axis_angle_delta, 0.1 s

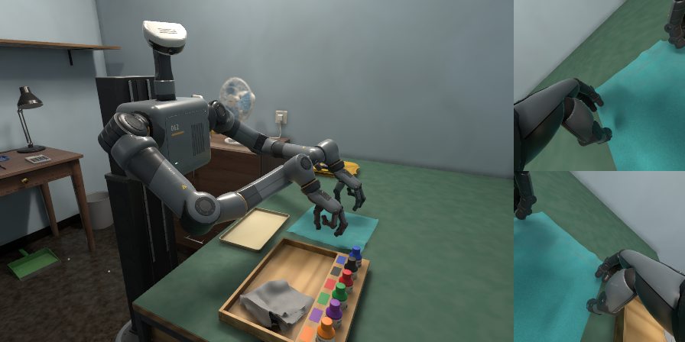R 589 82 47, 0 -1 -100, 99 -12 1, 46, tips 17 15 124, 26 78 124, 6 78 124, -13 40 67. L 618 292 45, -1 0 -100, -99 14 1, 45, tips 17 -16 123, 26 -78 125, 6 -77 125, -13 -40 67. Base. Camera 729 -789 536, -39 86 -33, 91 41 0

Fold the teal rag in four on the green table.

right position: 0.6 0.2 -2.1; rotation: 0.36 -0.42 -0.83 1.0; thumb: 0.0 0.0 0.0; index: 0.0 0.0 0.0; middle: 0.0 0.0 0.0; ring: 0.0 0.0 0.0
left position: 0.8 -0.5 -2.0; rotation: -0.04 -0.28 -0.96 0.7; gripper: 4.5; thumb: 0.0 0.0 0.0; index: 0.0 0.0 0.0; middle: 0.0 -0.1 0.0; ring: 0.0 0.0 0.0
base: 0.0 0.0 0.0
